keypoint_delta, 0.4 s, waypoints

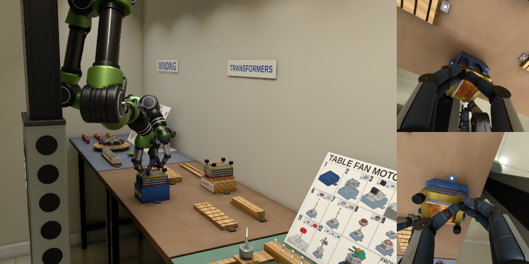R -193 392 1401, -5 100 2, -71 -3 -70, 8, tips 0 -14 144, 12 10 146, -12 12 146. L -149 392 1493, -5 100 -2, 73 2 -68, 8, tips 0 14 145, 12 -10 146, -12 -12 147. Base. Camera 1340, 0 17 98, 100 -2 0

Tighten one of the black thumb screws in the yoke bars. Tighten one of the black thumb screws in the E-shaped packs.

R496499495512500484512501531t500507497i500493497m500494498 L499499493476500510523501511t500493498i500505498m500506498 B500500500
